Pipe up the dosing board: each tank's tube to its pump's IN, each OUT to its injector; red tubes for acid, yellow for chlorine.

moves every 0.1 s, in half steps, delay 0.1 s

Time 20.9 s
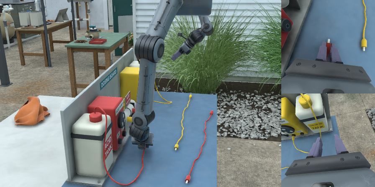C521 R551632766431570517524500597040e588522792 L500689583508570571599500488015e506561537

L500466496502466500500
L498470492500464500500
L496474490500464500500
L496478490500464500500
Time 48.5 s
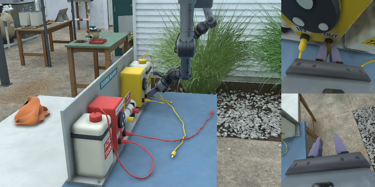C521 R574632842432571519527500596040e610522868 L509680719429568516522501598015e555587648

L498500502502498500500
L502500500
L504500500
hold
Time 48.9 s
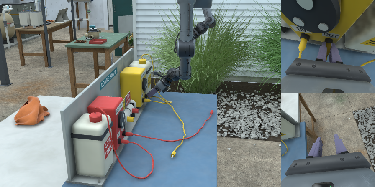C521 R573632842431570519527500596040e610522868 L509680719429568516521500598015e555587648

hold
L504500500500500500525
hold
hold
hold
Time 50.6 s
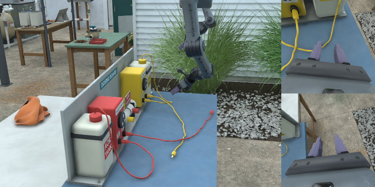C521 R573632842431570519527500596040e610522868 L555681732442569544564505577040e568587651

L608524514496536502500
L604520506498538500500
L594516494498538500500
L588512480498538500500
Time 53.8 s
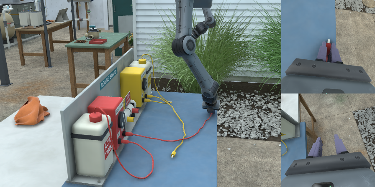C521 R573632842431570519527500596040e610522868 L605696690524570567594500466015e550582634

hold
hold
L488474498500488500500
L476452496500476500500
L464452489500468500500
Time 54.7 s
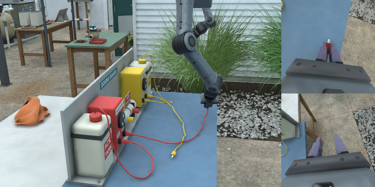C521 R573632842431570519527500596040e610522868 L590683686498570571600500503015e550574620

L422478477502462502500
L419482472502462502500
L415484470500464500500e490482478
L409488470500464500500
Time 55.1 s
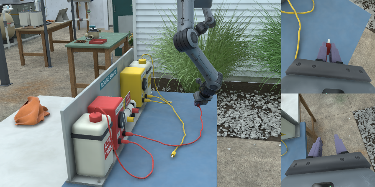C521 R573632842431570519527500596040e610522868 L575679680480570569596500528015e549569614

L405490470500462500500
L407492468500462500500
L405496466500464500500
L405498468500464500500
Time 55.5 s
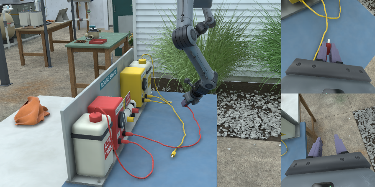C521 R573632842431570519527500596040e610522868 L554677674462570560585500553015e547565610

L405500468500462502500
L409502468498462502500
L411502470498464500500
L413502472500464500500e484498502
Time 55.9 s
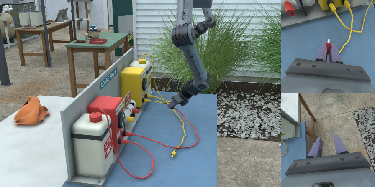C521 R573632842431570519527500596040e610522868 L533677666446570547566500575015e545564608

L416504474500462500500
L424506477500462500500
L430506479500462500500
L436506483500464500500
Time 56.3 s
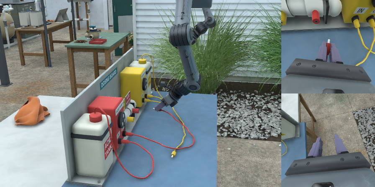C521 R573632842431570519527500596040e610522868 L515678661435570530542500591015e543565610

L442504489500466500500
L452504493498478500500
L464502497
L480502500500500500500
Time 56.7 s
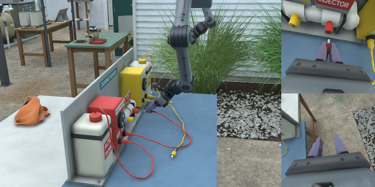C521 R573632842431570519527500596040e610522868 L503679659430570516523501597015e542566612

hold
hold
hold
L492498504500498500500
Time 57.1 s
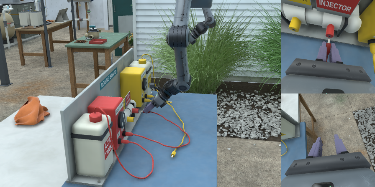C521 R573632842431570519527500596040e610522868 L502680659430570516523500597015e541566612

L484498506
L482500506500498498500
L484500504
L484500502
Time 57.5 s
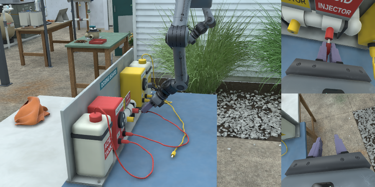C521 R573632842431570519527500596040e610522868 L498680660431571515521500598015e540566612

L484498504500500502500
L488498504
hold
hold
L474496508502500506500
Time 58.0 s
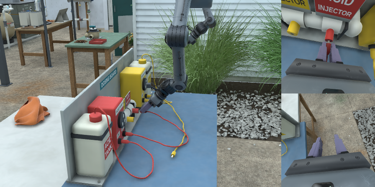C521 R573632842431570519527500596040e610522868 L497680660431571515521501598015e540566612

L458496511504500510500
L448494513504500512500
L440490515504500512500
L440486515
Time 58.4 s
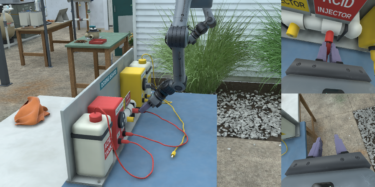C521 R574632842432570519527500596040e610522868 L495680660429569516522501598015e539567613

L450482513
L470490509502498506500
L490498504502498500500
L500500502
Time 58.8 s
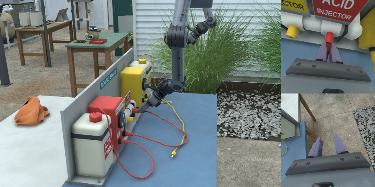C521 R573632842431570519527500596040e610522868 L495680660431571515522501598015e539566612

L504500500
L504500502500500500500
hold
hold
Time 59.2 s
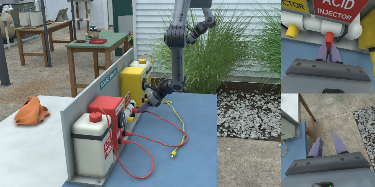C521 R573632842431570519527500596040e610522868 L495680660431570515521501598015e539566612

L504500500500500500525
Le494500500
hold
hold
hold
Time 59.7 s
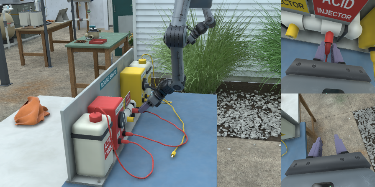C521 R573632842431570519527500596040e610522868 L495680660431570515521500598038e538566612

L500500500
L502502496
L507510470500490500500
L509518444500478500500
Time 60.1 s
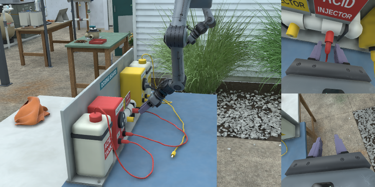C521 R573632842431570519527500596040e610522868 L496681658430570513518500598040e539566612

L511518438500470502500
L512518418496464502500
L514518392492460500500
L521520366486456496500
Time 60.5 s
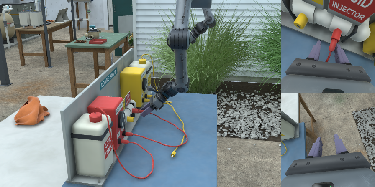C521 R573631845431570520527499596040e610522868 L498683656426567504496490599048e544569615

L502496478498502500500 B500500500
L500494480492514498497
hold
hold
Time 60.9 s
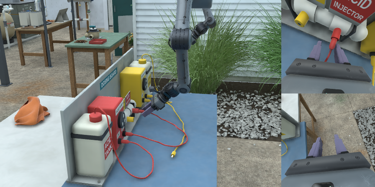C521 R573632843431570519527500596040e610522868 L499682656427567509502490599042e544569614

hold
L494502478
hold
L494500486
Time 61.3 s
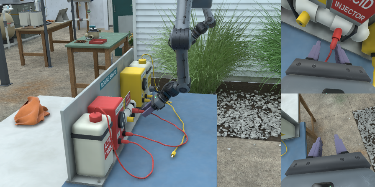C521 R573632843431570519527500596040e610522868 L499682656427568507501491600047e544569614

L494500488
L496498490
hold
L496498494
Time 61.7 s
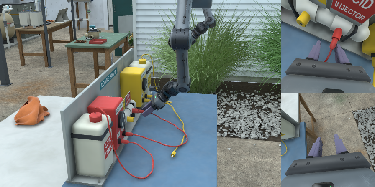C521 R573632843431570519527500596040e610522868 L499682656427568506500492600046e544569615

hold
L496498498498498502494
L500498508
L506492514
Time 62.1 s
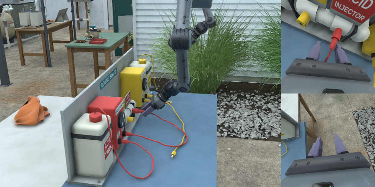C521 R573632843431570519527500596040e610522868 L499681656427568505499493600045e545570615

L526462500500496500500
L543436473500492500500
L543440445498480500500
L537456435498468500500
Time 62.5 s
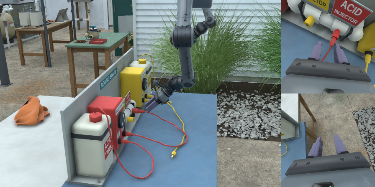C521 R573632843431570519527500596040e610522868 L507670649427568496488493599040e547564609

L537468427498464500500
L538478413496464500500
L538488405496464500500
L536494403498464502500e512484486
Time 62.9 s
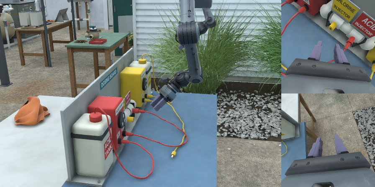C521 R573632843431570519527500596040e610522868 L516665630431568475461495592040e552560604

L536500397498464500500e508484488
L534508395496462500500e508484486
L534514395496462498500
L534516399498464498500
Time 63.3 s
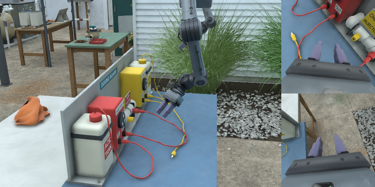C521 R573632843431570519527500596040e610522868 L522667610440568457440497580040e554557601

L534520401498464498500
L532526405498464498500
L528532413498464498500
L526536420498462498500
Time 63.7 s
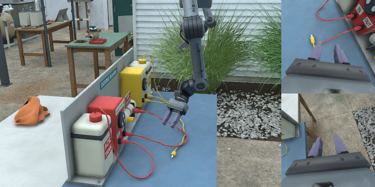C521 R573632843431570519527500596040e610522868 L529673588454567442421499561040e556554600

L521540432498462498500
L519544442498466498500
L513546456500472498500
L509542472500478496500
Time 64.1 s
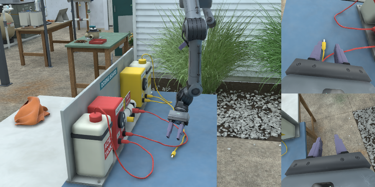C521 R573632843431570519527500596040e610522868 L533682575471567431408500539040e559558603

L502524488500488498500
L500508498
hold
hold
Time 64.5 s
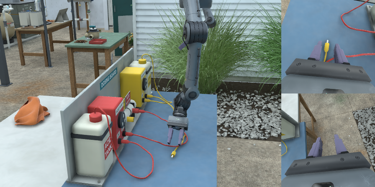C521 R573632843431570519527500596040e610522868 L534686574475567430406501534040e560561605

L496524488502500500488
L492548474
L494550482502502500500
L496540492
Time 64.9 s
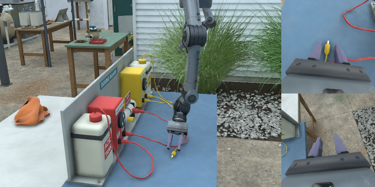C521 R573632843431570519527500596040e610522868 L533693570475568431406500534036e559568612

L498522496
hold
hold
L502500500500500500472
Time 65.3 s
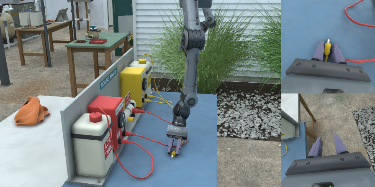C521 R573632843431570519527500596040e610522868 L532696569475568431406500535028e559571615

hold
hold
hold
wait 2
L494474506500510500500
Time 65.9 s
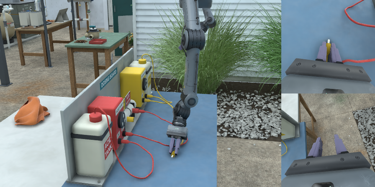C521 R573632843431570519527500596040e610522868 L532696569475568431406500535015e559571615

L490450514500522500500
L486446518500530500500
L481458530500534500500
L479466540500536500500
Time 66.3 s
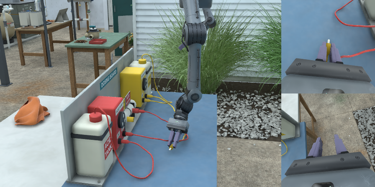C521 R573632843431570519527500596040e610522868 L530686574461568438415500553015e558561605

L477468544500536500500
L473472547500536502500
L471478551500536502500
L471484557500534500500
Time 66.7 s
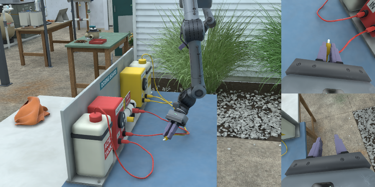C521 R573632843431570519527500596040e610522868 L524680585446568451433500574015e556558602

L469486559500534500500
L467490563500536500500
L467492563500536502500
L467496565500536502500
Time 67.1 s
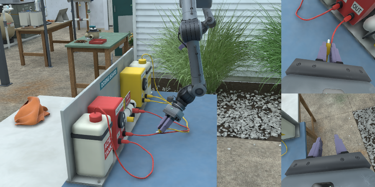C521 R573632843431570519527500596040e610522868 L517677599434568467455501589015e553558603

L467498565500534500500
L465500563502534500500
L465500561502536500500
L467502559500536500500
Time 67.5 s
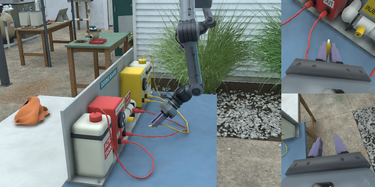C521 R573632843431570519527500596040e610522868 L508677614427568488484500599015e550559604

L467504555500534500500
L467506551500534500500
L467506547500536500500
L467506541500536500500e470498505
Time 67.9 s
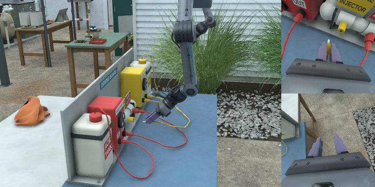C521 R573632843431570519527500596040e610522868 L502678625426567505507501600015e545560605

L467506533500532498500
L470504525502520498500
L476504516
L486502508
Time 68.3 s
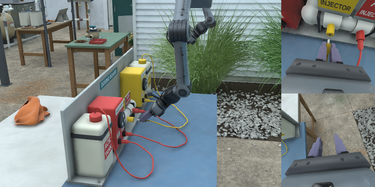C521 R573632843431570519527500596040e610522868 L495679630429568517523500597015e540559606

hold
L500500498
hold
L498500500
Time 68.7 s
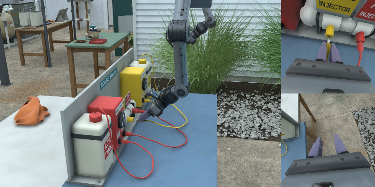C521 R573632843431570519527500596040e610522868 L495680631429568517523500597015e540559606

L492500502
L486498502
L484498504
L484500504
